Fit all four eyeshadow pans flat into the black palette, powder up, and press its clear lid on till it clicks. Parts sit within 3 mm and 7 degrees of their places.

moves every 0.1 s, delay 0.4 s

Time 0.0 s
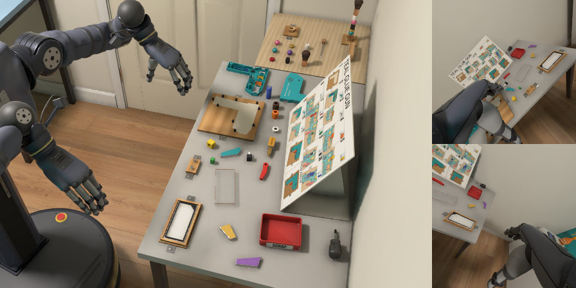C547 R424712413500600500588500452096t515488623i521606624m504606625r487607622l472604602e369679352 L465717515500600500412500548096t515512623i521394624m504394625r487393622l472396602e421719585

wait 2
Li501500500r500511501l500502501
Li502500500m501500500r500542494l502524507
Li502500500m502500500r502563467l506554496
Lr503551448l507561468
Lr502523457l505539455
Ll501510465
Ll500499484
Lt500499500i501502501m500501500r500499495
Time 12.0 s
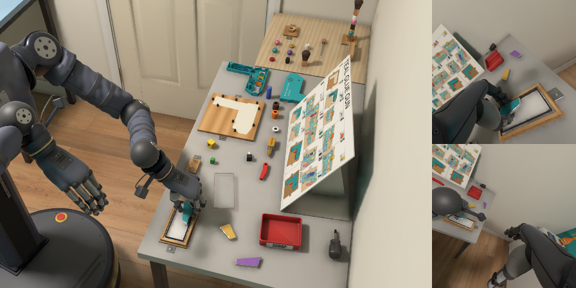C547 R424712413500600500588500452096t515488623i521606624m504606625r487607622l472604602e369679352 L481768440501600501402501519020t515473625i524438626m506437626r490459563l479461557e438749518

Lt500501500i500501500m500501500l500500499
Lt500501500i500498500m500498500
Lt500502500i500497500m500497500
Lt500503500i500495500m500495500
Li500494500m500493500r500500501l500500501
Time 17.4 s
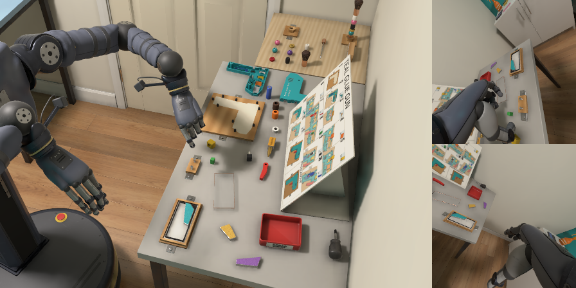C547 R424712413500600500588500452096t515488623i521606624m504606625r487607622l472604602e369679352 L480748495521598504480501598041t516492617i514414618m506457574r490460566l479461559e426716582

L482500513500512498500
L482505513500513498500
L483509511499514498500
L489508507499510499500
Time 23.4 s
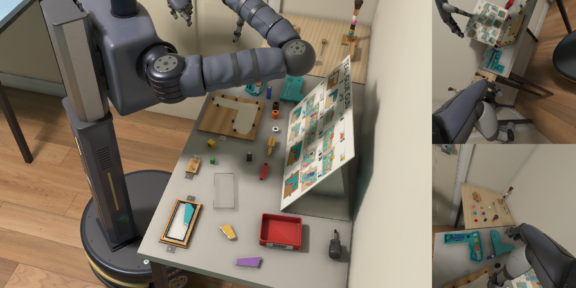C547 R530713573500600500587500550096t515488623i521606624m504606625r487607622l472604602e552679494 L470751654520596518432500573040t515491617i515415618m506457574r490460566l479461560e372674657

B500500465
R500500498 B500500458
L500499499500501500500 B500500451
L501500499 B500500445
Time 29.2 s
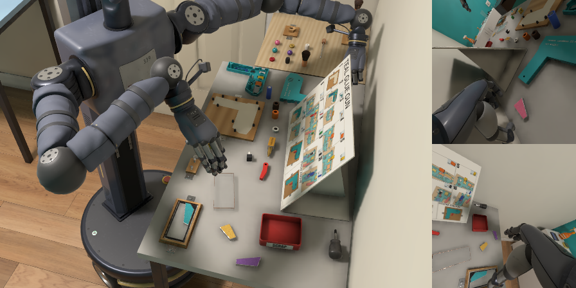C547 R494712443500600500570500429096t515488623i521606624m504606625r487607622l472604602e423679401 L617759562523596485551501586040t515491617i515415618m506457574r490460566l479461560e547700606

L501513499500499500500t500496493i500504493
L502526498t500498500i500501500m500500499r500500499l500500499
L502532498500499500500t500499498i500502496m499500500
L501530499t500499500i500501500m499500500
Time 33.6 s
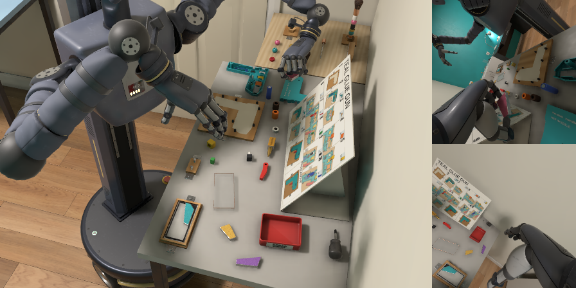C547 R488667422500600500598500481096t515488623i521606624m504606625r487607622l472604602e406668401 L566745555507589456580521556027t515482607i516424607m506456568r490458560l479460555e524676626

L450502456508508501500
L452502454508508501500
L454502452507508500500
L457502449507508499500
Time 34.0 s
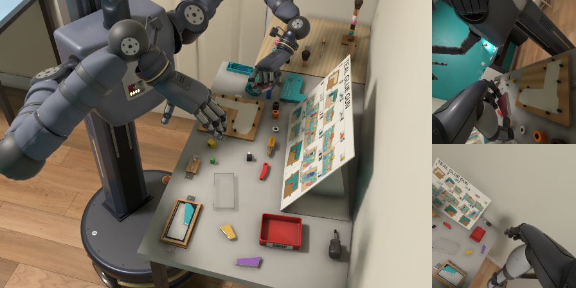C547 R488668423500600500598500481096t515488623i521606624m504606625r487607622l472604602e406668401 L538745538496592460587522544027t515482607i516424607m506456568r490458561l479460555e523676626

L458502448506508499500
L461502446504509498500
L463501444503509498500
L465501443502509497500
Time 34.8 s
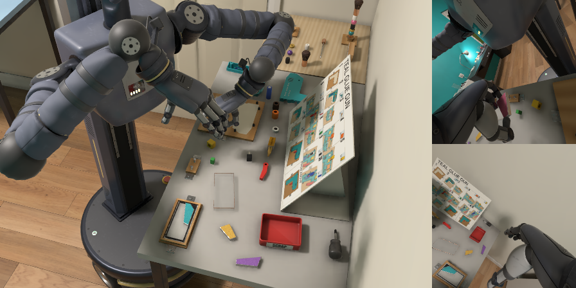C547 R489668423500600499598500481096t515488623i521606624m504606625r487607622l472604602e406668401 L501747496492598480596512524027t515482607i516424607m506456569r490458561l479460555e555714586

L477501438496510497500
L478502438495510497500
L479504439495511498500
R500500500 L480508439495512498500e471489444
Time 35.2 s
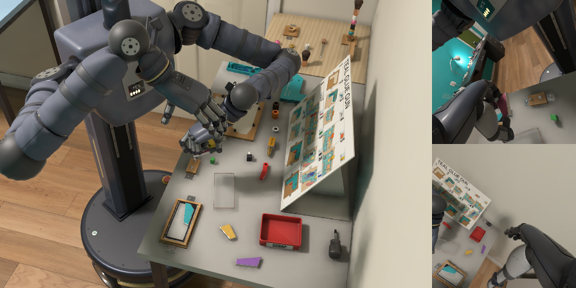C547 R488668423500600500598500481096t515488623i521606624m504606625r487607622l472604602e406668401 L489748471495598481599507510027t515482607i516424607m506456569r490458561l479460555e556723548

L481514442495513498500e469488450
L487529458496513498500
L493542476497513499500
L498542490498509500500
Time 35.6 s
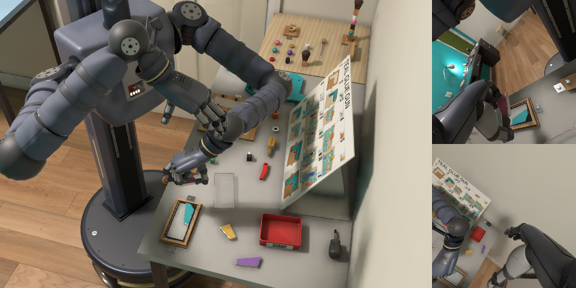C547 R488668423500600500598500481096t515488623i521606624m504606625r487607622l472604602e406668401 L480749448495597477600504496027t515482607i516424607m506456569r490458561l479460555e546723519

L500533498499504501500
L501518501
L500506501499501500500
hold
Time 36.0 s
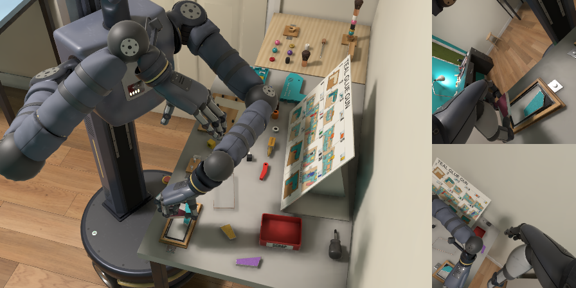C547 R488668422500600500598499481096t515488623i521606624m504606625r487607622l472604602e406668401 L474760429493596474597500477027t515482607i516424607m506456569r490458561l479460555e534723503

L500500500
hold
hold
hold
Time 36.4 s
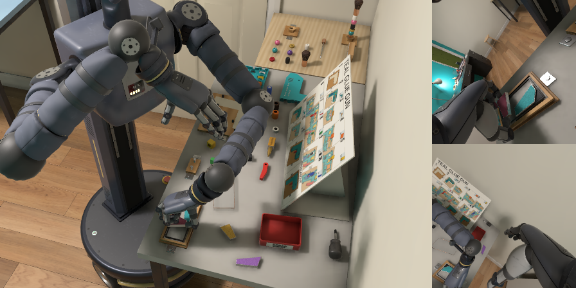C547 R488668422500600500598499481096t515488623i521606624m504606625r487607622l472604602e406668401 L474769428492596473596501473027t515482607i516424607m506456569r490458561l479460555e531727503

L500502499499501502500
L501505498498502504500
L501507498
L501506500
L500503503
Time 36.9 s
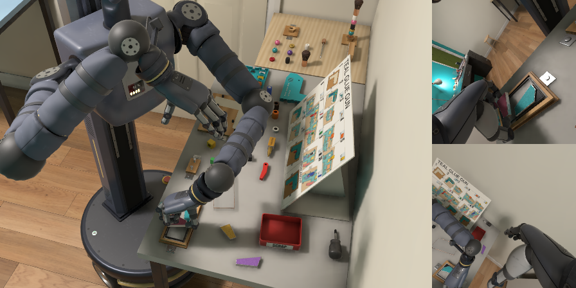C547 R488668422500600500598500481096t515488623i521606624m504606625r487607622l472604602e406668401 L474769428491596473596501472027t515482607i516424607m506456569r490458561l479460555e531727503

L501501505
L501501503
L501502501
hold
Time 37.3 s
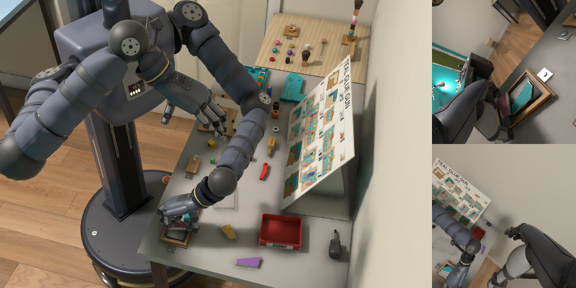C547 R488668422500600500598500481096t515488623i521606624m504606625r487607622l472604602e406668401 L474772428488595472596504471027t515482607i516424607m506456569r490458561l479460555e530729504

hold
hold
L500499501
L500498501t500499500i500501500
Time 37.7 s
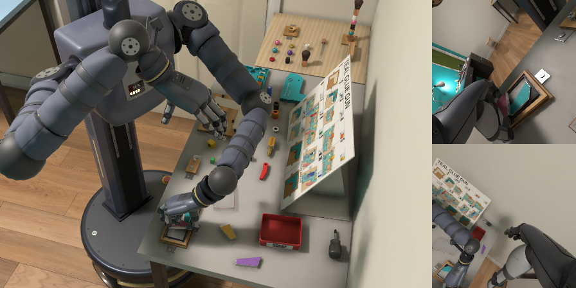C547 R488668422500600500598500481096t515488623i521606624m504606625r487607622l472604602e406668401 L475772429488595471596504471027t515482607i516424607m506456569r490458561l479460555e531730505

L501497501t500501500i500499500
Lt500502501i500498501
Lt499504502i499497503
L500499500t499504503i499497504
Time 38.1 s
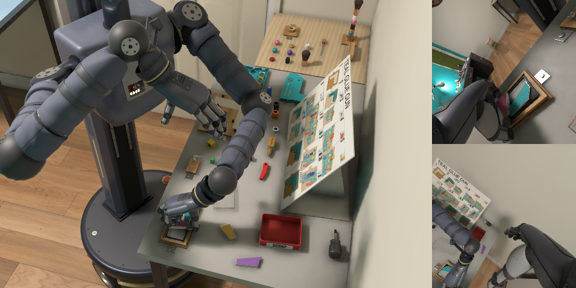C547 R488668422500600500598499481096t515488623i521606624m504606625r487607622l472604602e406668401 L474772429488595471596504471027t515482607i516424607m506456569r490458561l479460555e531730505

L502499499i499498502m500500502r500501502l500500501
L503499499t501501501m500500503r500500502l500500502
L504499499m500500504
L504499499r500500502l500500502
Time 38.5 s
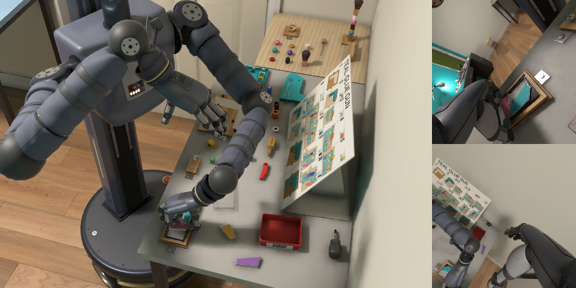C547 R488668422500600500598500481096t515488623i521606624m504606625r487607622l472604602e406668401 L475772429488595471596504471032t514485608i515421610m506456569r490458561l479460555e531730505

hold
Lm500500501l500500502
L498500501r500501501
L496498502l500501501
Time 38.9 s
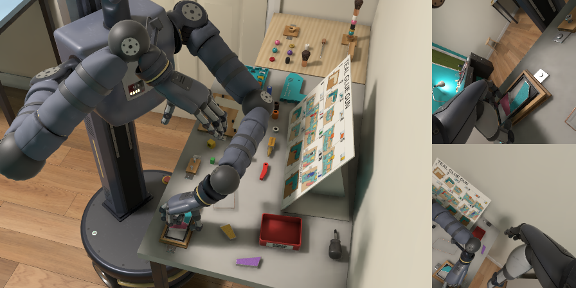C547 R488668422500600500598499481096t515488623i521606624m504606625r487607622l472604602e406668401 L476771429488595471596504471034t515487610i515419611m506457573r490459563l479460557e532729505

L497494501r500501501
L499488500
L499480500e505488497
L500476501
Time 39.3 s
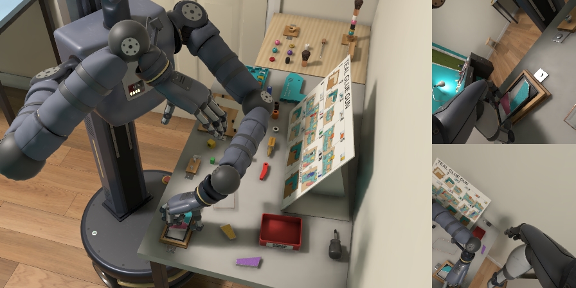C547 R488668422500600500598500481096t515488623i521606624m504606625r487607622l472604602e406668401 L476771429488595471596504471034t515487610i515419611m506457574r491460565l479460559e532729505

L501484501
L500494500
hold
hold
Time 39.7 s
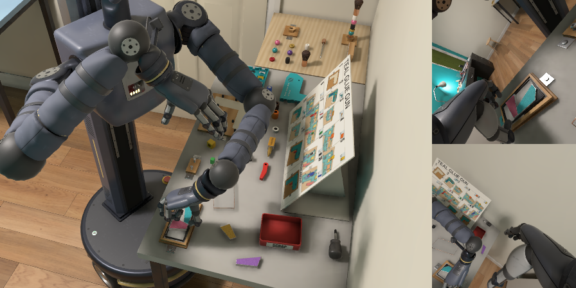C547 R488668422500600500598500481096t515488623i521606624m504606625r487607622l472604602e406668401 L475765429488595471596504471034t515487610i515419611m506457574r491460566l478461559e533727504

hold
hold
Lt500502503i500497504m500500504
Lt501508510i502489511m499498521
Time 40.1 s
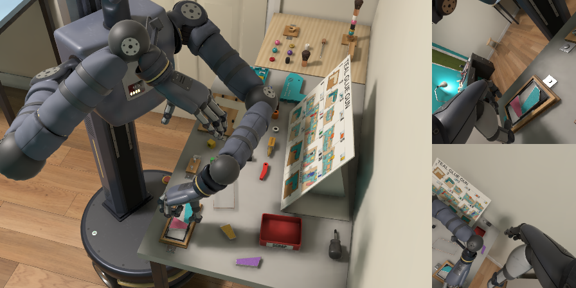C547 R488668422500600500598500481096t515488623i521606624m504606625r487607622l472604602e406668401 L475762429488595471596504471034t515487610i515419611m506457574r491460566l478461559e534725504

Lt501516513i504481513m498477542
Lt499521509i505480508m499445544
Lt500516503i506491503m501447528
Lt501508500i505497500m502463509
Lt500503500i504499500m501483500
Li502498499
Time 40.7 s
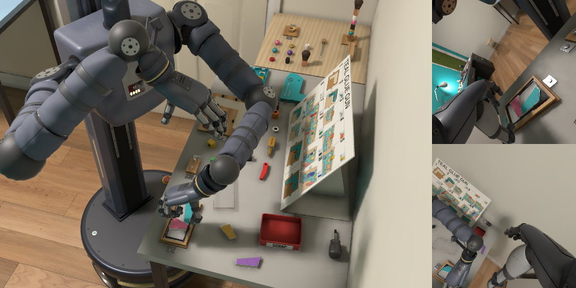C547 R488668422500600500598499481096t515488623i521606624m504606625r487607622l472604602e406668401 L475762429488595471596504471051t516496620i517406622m505453598r491460566l478461559e533725504

Lt499501500
hold
Li500497499
L500496501500499500500t500494502i500503500m500506500
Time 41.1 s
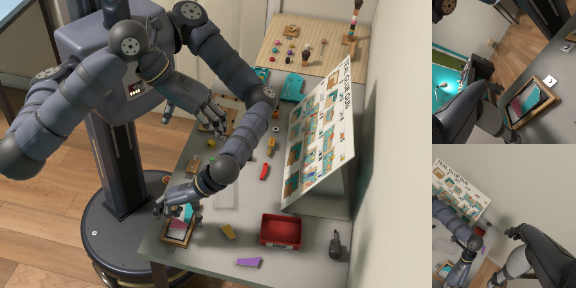C547 R488668422500600500598499481096t515488623i521606624m504606625r487607622l472604602e406668401 L475762429488595471596504471096t516511623i523396625m506398626r491460566l478461559e533725504

L500483501500497500500t500487502i500510500m500512500
L503473498501491500500t500488501m500512500
L512473492504479499500t500489500m500512500
L523480486506468499500t500492499i500507499m500512500
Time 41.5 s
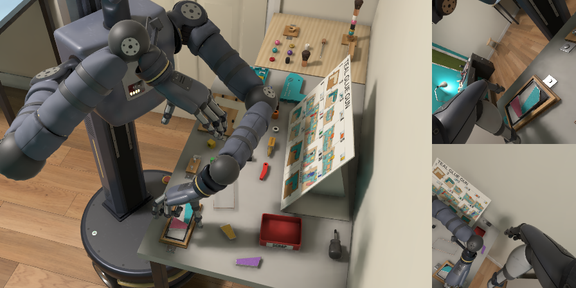C547 R488668422500600500598500481096t515488623i521606624m504606625r487607622l472604602e406668401 L475762429488595471596504471096t515512623i524398626m506394625r491460566l478461559e533725504

L532491481507462500500t500489500i500510500m500512500e514488510
L536499478507461501500t500488500i500511500m500512500e512489509
L538503478507461501500t500489500i500511500m500511500
L539502477506461502500t500490500i500510500m500505500
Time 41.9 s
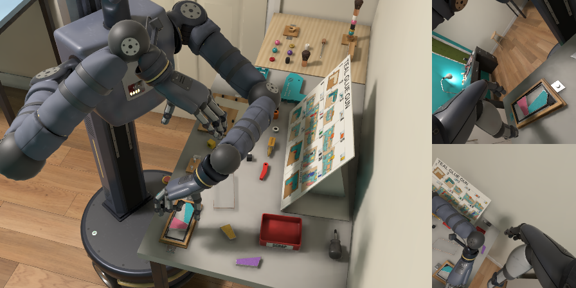C547 R488668422500600500598499481096t515488623i521606624m504606625r487607622l472604602e406668401 L478753428493596472599503486076t515499625i524408626m506408625r491460566l478461559e536721504

L539502477505461503500t500498500i500505500m500504500
L538502478505461504500t500498500i500503500
L537503479505461504500i500502500
L535503480504461505500t500499500i500501500
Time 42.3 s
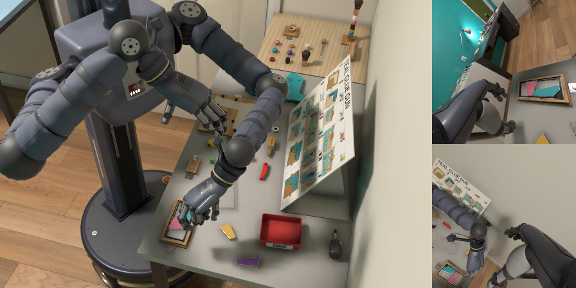C547 R488668423500600500598500481096t515488623i521606624m504606625r487607622l472604602e406668401 L491751420504598481594503535052t515487625i524419626m506421625r491460566l478461559e541716507

L531503482503463505500t500498500
L526504485502468505500e497495495
L518508490501476503500
L511510494500484502500
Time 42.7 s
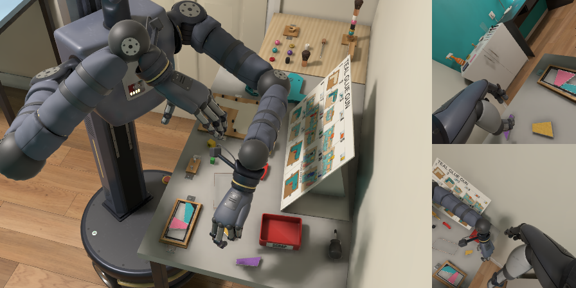C547 R488668422500600500598500481096t515488623i521606624m504606625r487607622l472604602e406668401 L507752411507600493559502581040t515482625i524426626m506427625r491460566l478461559e542714507

L504508498
L501502500500498500500
hold
hold
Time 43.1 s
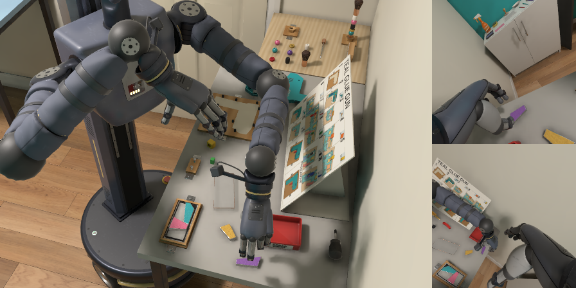C547 R488668422500600500598499481096t515488623i521606624m504606625r487607622l472604602e406667401 L520754404501600500509500600037t515480625i524427626m506427625r491460566l478461559e541712505

hold
L500511500t500498500i500503500m500502500
L500523500500501500500t500496499
L500529500t500496499r499499498l500500498
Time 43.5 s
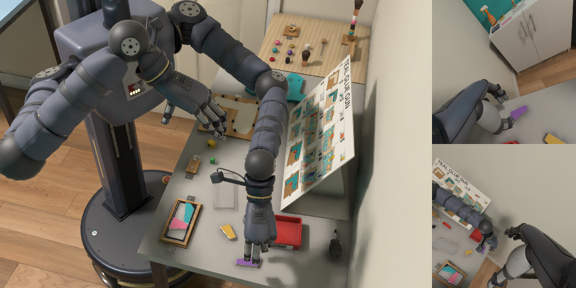C547 R488668422500600500598500481096t515488623i521606624m504606625r487607622l472604602e406668401 L522756403500600500502500600037t515480625i524427626m506427625r491460566l478461559e540713505

L500527500r499500500l501500500
L499522501t499500501m500501500r500500501
L499516501l500500501
L500510500
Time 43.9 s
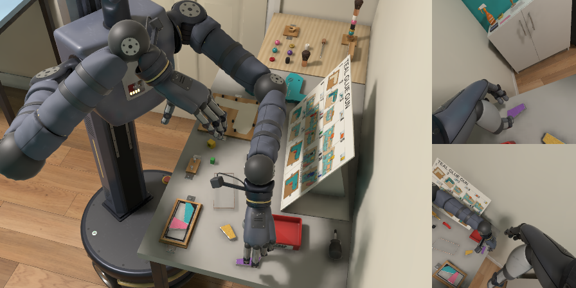C547 R488668422500600500598499481096t515488623i521606624m504606625r487607622l472604602e406668401 L522763403500600500503500600033t515477624i524430626m506429625r491460566l478461559e540715506

L501506500
hold
hold
Lt500500499
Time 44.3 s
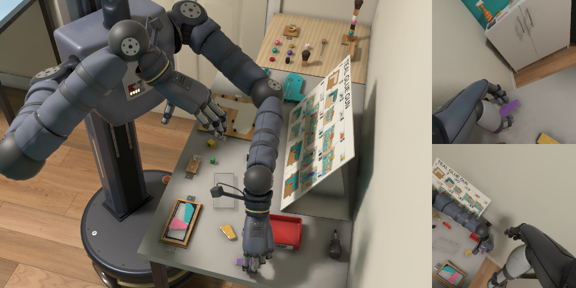C547 R488668422500600500598499481096t515488623i521606624m504606625r487607622l472604602e406668401 L521771403500600500503500600031t515476625i523430626m506430625r490460566l479461559e538720506

Lt500501499
hold
L500500500
Lt500497500i500505500m500504500
L500501500i500506500m500505500
Lt500496501i500506500m500505500
